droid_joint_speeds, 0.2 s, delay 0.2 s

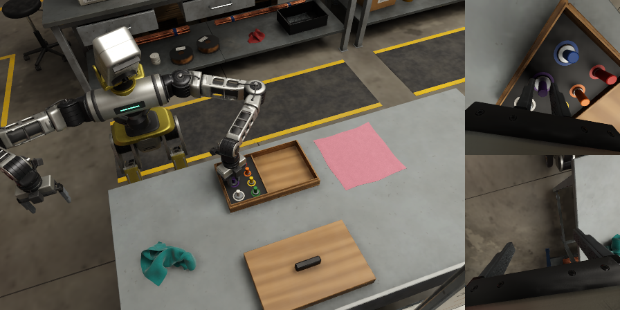R joints 112 70 -92 107 -77 105 -142, 390 -340 212, 0 0 -100, 0 100 0, 110. L joints 74 67 -79 110 -97 89 -115, 407 309 45, 0 1 -100, -38 92 1, 28. Torso joints 364. Base. Camera 1214 143 1238, -61 13 -78, 30 95 -8

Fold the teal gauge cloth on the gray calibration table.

[-0.01, 0.01, 0.00, 0.01, -0.01, -0.01, 0.00, 0.00, 0.24, 0.00, 0.05, 0.03, 0.18, 0.22, 0.03, 0.74, 0.005, 0.000, 0.000, 0.00]
